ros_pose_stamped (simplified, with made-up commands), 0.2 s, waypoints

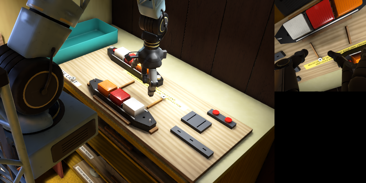R 601 42 114, -1 3 -100, 58 82 2, 64, tips 0 -52 176, 30 124 157, 0 35 178, -30 125 157. Base. Camera -221 -559 827, 63 50 -60, 64 -76 4
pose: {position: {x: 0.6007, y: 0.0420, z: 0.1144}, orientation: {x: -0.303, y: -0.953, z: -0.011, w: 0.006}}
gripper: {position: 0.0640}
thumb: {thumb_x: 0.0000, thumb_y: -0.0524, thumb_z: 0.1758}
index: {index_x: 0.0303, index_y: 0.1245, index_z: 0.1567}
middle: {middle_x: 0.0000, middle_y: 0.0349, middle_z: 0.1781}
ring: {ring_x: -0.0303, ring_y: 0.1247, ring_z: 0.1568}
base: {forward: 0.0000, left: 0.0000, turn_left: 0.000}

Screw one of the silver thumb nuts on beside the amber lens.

pose: {position: {x: 0.6197, y: 0.0301, z: 0.1064}, orientation: {x: -0.196, y: -0.981, z: -0.010, w: 0.003}}
gripper: {position: 0.0507}
thumb: {thumb_x: 0.0000, thumb_y: -0.0419, thumb_z: 0.1758}
index: {index_x: 0.0303, index_y: 0.1242, index_z: 0.1572}
middle: {middle_x: 0.0000, middle_y: 0.0301, middle_z: 0.1780}
ring: {ring_x: -0.0303, ring_y: 0.1245, ring_z: 0.1569}
base: {forward: 0.0001, left: 0.0000, turn_left: 0.000}
